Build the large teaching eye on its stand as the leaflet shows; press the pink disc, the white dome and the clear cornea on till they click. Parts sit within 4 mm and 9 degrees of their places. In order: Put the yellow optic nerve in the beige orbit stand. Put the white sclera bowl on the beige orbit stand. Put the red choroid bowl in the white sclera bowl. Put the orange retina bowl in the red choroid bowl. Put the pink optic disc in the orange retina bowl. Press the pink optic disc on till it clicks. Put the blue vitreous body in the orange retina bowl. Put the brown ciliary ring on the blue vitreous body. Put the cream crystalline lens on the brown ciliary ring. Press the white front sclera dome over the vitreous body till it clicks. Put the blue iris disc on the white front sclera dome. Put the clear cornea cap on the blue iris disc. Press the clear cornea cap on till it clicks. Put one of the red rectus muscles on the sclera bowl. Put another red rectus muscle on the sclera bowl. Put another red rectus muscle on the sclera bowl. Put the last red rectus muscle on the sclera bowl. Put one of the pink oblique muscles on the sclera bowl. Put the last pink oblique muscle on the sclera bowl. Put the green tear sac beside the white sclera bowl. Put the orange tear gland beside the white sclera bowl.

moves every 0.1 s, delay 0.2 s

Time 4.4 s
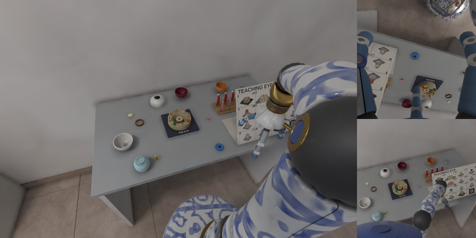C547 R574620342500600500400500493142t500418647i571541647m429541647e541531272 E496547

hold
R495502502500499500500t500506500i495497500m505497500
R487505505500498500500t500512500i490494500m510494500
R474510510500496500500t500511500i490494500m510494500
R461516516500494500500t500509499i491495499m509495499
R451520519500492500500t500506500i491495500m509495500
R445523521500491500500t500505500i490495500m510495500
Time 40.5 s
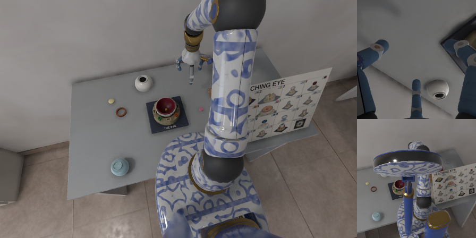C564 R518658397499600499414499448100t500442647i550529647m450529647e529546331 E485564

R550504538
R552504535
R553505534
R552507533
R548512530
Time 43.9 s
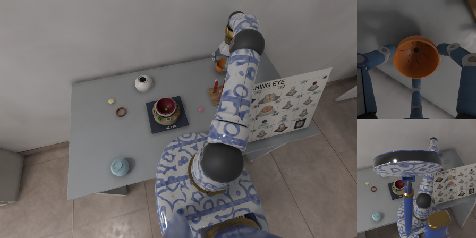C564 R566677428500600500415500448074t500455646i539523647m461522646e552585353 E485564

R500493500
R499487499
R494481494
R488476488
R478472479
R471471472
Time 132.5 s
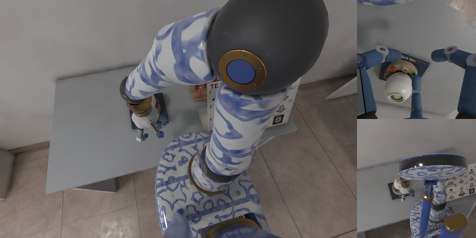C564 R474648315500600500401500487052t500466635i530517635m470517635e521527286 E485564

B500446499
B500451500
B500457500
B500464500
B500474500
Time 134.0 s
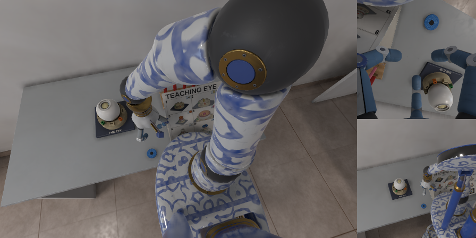C564 R474648315500600499401500487052t500466635i530517635m470517635e521527286 E485564

R494518481500512500500
R493528477500515500500
R493540479501514500500
R494548483501512500500
R496549488500508501500
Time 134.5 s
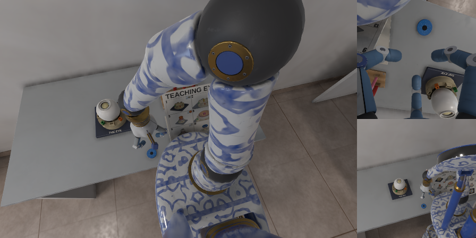C564 R471656308500600500400500503052t500466635i530517635m470517635e517528291 E485564

R498543493500504501500
R500532497
R500521499
R500510500
hold
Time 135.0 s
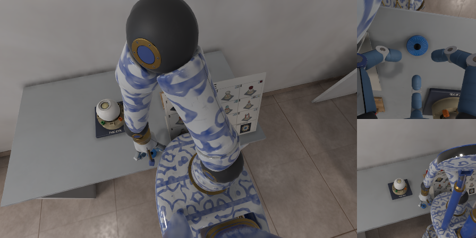C564 R470678302500600500401500515052t500466635i530517635m470517635e495538302 E485564

hold
hold
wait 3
R499500500
hold
hold
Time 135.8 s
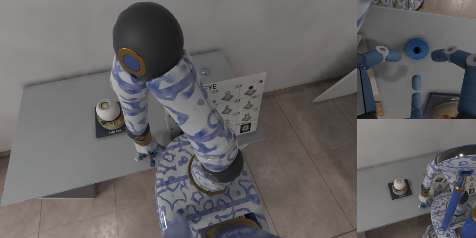C564 R469681302500600500401500516052t500466635i530517635m470517635e492540302 E485564

hold
R502507497
R502509495
R501506496
hold
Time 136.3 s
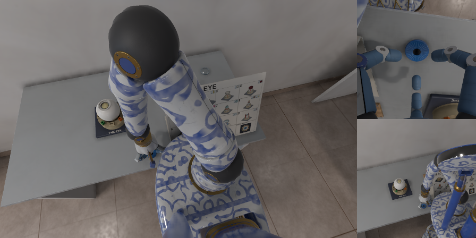C564 R470683302500600500401500515052t500466635i530517635m470517635e490540301 E485564

hold
hold
R500500501
R499500503 B498500500
R499500506 B494500500
R498500509 B491500500
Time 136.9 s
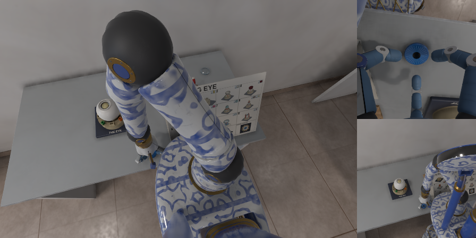C564 R470683301500600500401500515052t500466635i530517635m470517635e488541300 E485564

R497499510 B489500500
R497500510 B488500500
R498500509 B490500500
R499500506 B493500500
hold
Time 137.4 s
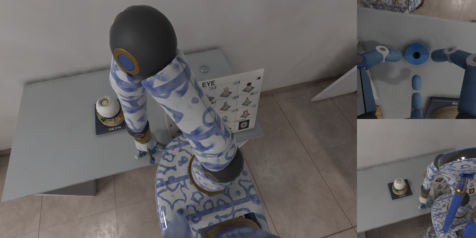C564 R468684306500600500401500515052t500466635i530517635m470517635e489542305 E485564

hold
R500501500
R500505499
R500510497
R500514498
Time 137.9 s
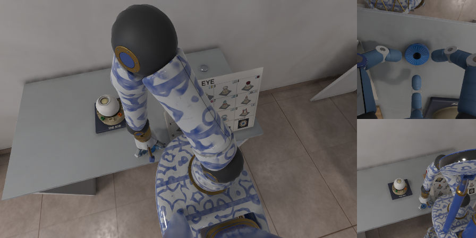C564 R468684307500600500401500516052t500466635i530517635m470517635e489542305 E485564

R500514499
R500508500
hold
R500501500
hold
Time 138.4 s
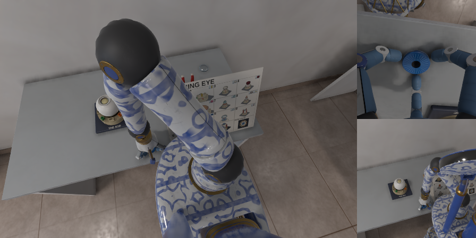C564 R468689306500600500401500515052t500466635i530517635m470517635e482546304 E485564

Rt500502499i498498498m502499498
Rt500505498i496497498m504497498
hold
Ri496498499m504498499
Ri495498499m504498499
Rt500501499i495497499m505497499
Rt500497500i499500499m501500499
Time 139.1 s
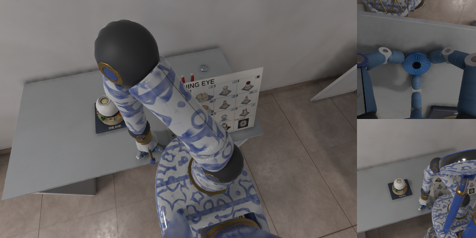C564 R468690306500600500401500516043t500470633i526515633m474515633e482547304 E485564

Rt500500499i497498498m504498498
Rt500502499i496498497m505498497
Ri495497498
hold
Ri496498499m503498499
R500500500
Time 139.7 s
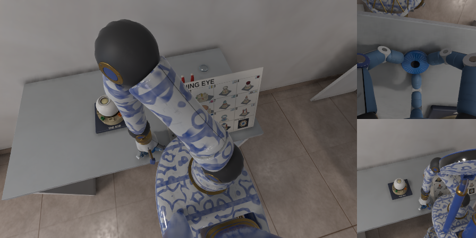C564 R468689306500600500401500516040t500469633i523513632m477513632e482546304 E485564

R500495500
R500490500
R501492501t500503499i496497498m504497498
Rt500504498i495497498m505497498
R500499500m506497497
Rt500505498i494496497m507496497
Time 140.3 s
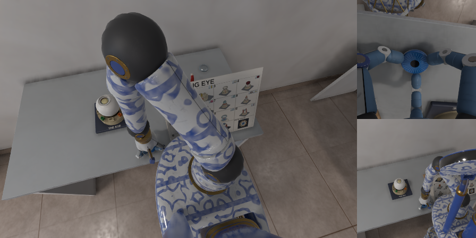C564 R468687306500600500401500516039t500469633i523513632m477513632e485544304 E485564

Ri493496496
Rt500506497i492495495m508495496
hold
R500499500
R500497500
R498490502
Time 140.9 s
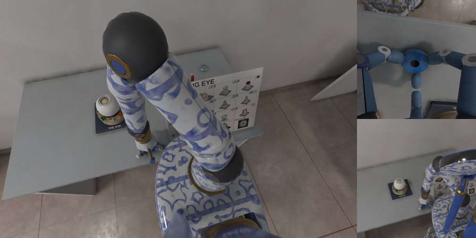C564 R468686306500600500401500516039t500469633i523513632m477513632e486544304 E485564

R495479505
R487469511
R478461519
R471457526
R468456529
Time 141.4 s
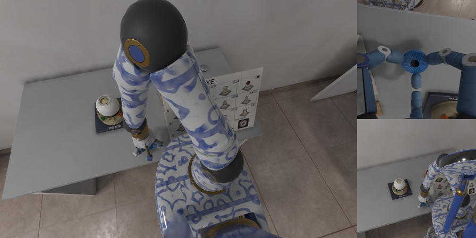C564 R466678309500600500401500515039t500469633i523513632m477513632e495540306 E485564

R465457531
R463460532
R460465534
R458471537
R455479539500500500500
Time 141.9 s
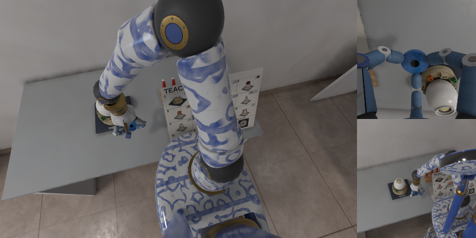C564 R449656323500600500401500515039t500469633i523513632m477513632e505536309 E485564

R454488541
R454497541
R457504538
R466510530
R478514519
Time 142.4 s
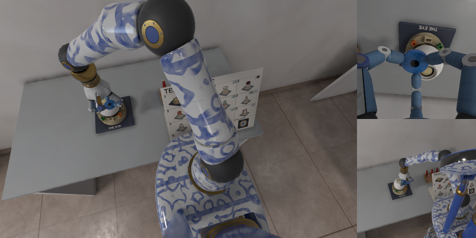C564 R427646343500600499401500515039t500469633i523513632m477513632e495547320 E485564

R489513510
hold
Ri492495496m507494496
hold
hold
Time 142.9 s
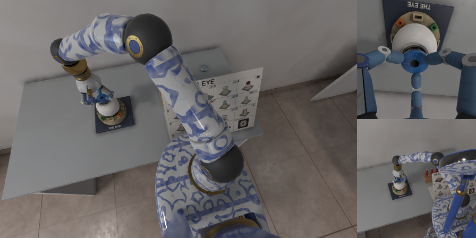C564 R416651353500600499401500516039t500469633i523513632m477513632e487558326 E485564

R501504501
R501508502
R501509502
R501507501
R501505500
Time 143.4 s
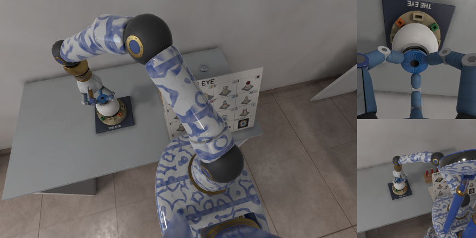C564 R417653353500600500401500516039t500469633i522512632m477512632e487558326 E485564

R500504499
hold
R500501500
hold
hold
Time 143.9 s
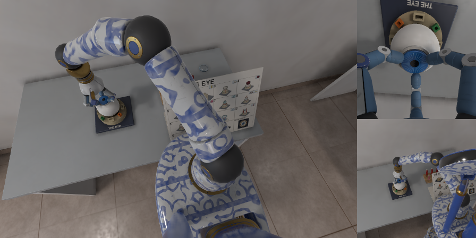C564 R417656353500600500401500516039t500469633i522512632m477512632e486559327 E485564

Rt500505497i495496497m505496497
Rt500502499i498499499m502499499
Rt500500501i501500500m499500500
Rt500498502i501501500m499501500
Rt500498502i502501500m498501500
Rt500498502i506504502m494504502
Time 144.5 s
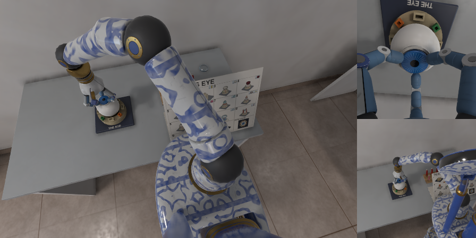C564 R417656353500600500401500516039t500469633i523512632m477512632e486559327 E485564

Rt500498501
hold
hold
hold
Rt500499500
R500497500
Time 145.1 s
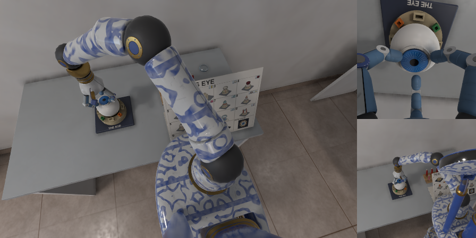C564 R417656353500600500401500516050t500467635i529516634m471516634e486559327 E485564

R500493500t500499499
R500483500t500500499
R503475502t500501499
R515476513t500501500
R528483526
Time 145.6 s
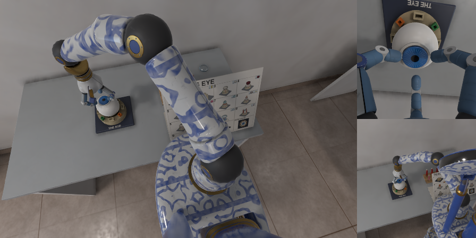C564 R417651353500600500401500516051t500466634i529516634m471516634e487558326 E485564

R540495537
R546506543e528499517
R549511545e528503520
R549512546
R549512545
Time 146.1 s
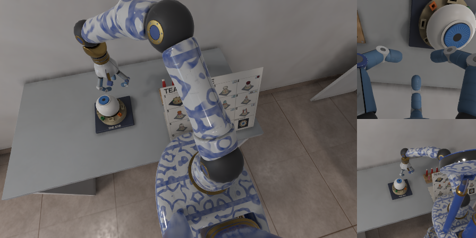C564 R434647370499600500401499516050t500467634i529516634m471516634e498554329 E485564

R550512544
R552512542
R552512540
R554513539
R555513537
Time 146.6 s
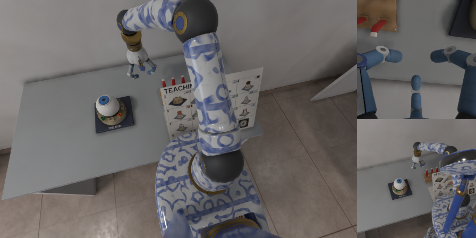C564 R461654392499600500401499516050t500467634i529516634m471516634e511557338 E485564

R556512535
R557512533
R558512532
R559512530
R559512528
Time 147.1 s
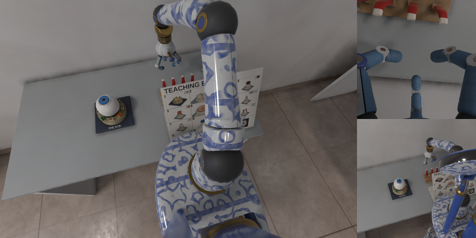C564 R490660411499600500401499516050t500467634i529516634m471516634e525563346 E485564

R560512527
R560513527
R560514526
R555518524
R548522521
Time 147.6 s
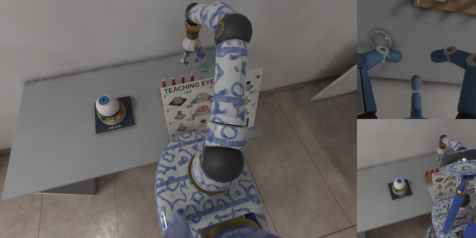C564 R521667425499600500401499516050t500467634i529516634m471516634e538573351 E485564

R532523514500500499500
R517521508
R506513503
hold
hold
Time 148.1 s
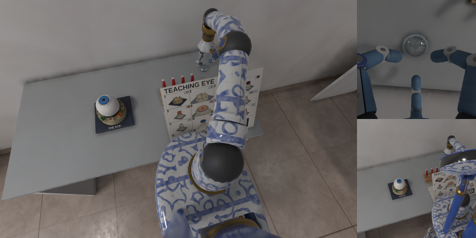C564 R539678433500600499401500516050t500467634i529516634m471516634e545589356 E485564

hold
R501504497t500498502i502502503m498502503
R502509495
R502515495e507504500
R501519497i501500501
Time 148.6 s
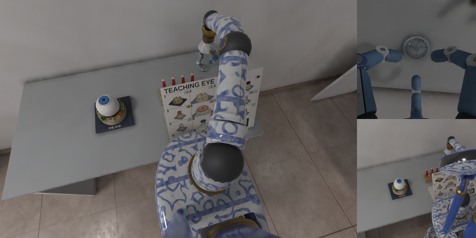C564 R540679432500600500401500516053t500466635i530517635m470517635e545589356 E485564

R500520499
R499518499
R499511500t500499501
R500504500
hold
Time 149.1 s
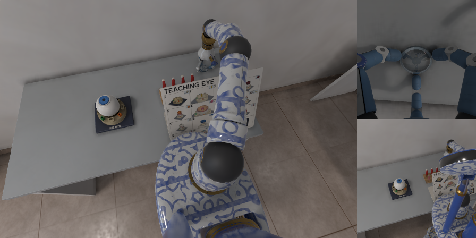C564 R540688431500600500401500516055t500465636i531518637m469518637e547593357 E485564

hold
Rt500505496i495498496m504497496
hold
Ri495498496m504497496
Rt500500501i499499500m501500500
Rt500501502i496497500m504498500
Rm505498500
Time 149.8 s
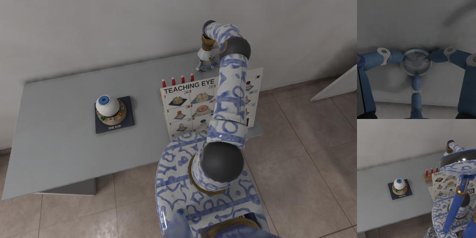C564 R540689431500600500401500516049t500468634i529517634m471516634e547594357 E485564

Rt500503499i494497498m506497498
hold
hold
Ri496498498m504498498
R500498500
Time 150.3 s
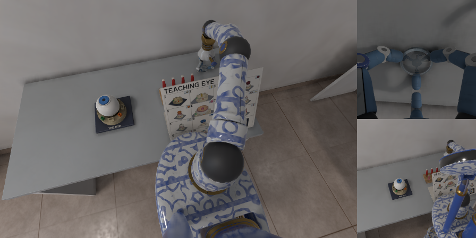C564 R540688432500600500401500516047t500468635i527516634m473516634e547594357 E485564

R500492500
R500490500
hold
R500498500t500504498i495497497m505497497
Rt500505498i494496497m506496497
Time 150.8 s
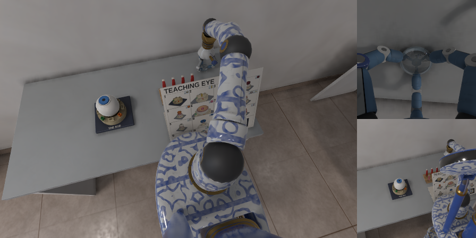C564 R540686432500600500401500516047t500468635i527515634m473516634e547592356 E485564

hold
R500499500
R500497500
R497490498
R491480494
R481470487
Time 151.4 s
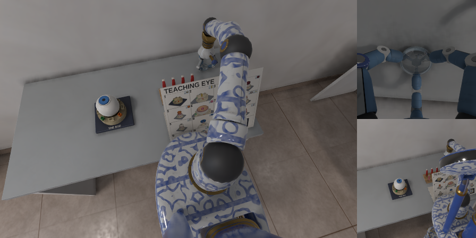C564 R540685431500600500401500516047t500468635i527515634m473516633e547592356 E485564

R469465479
R460464473
R456464470
R454466470
R451469468t500506497m505495497
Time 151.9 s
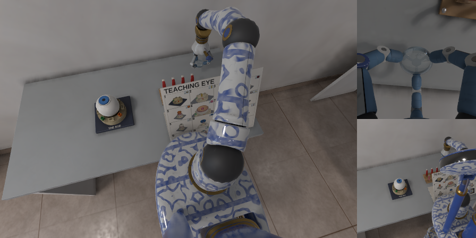C564 R528671424500600501401500516047t500468635i527515634m473516633e544574351 E485564

R449474467
R448478467
R448481466
R447484465
R446488465
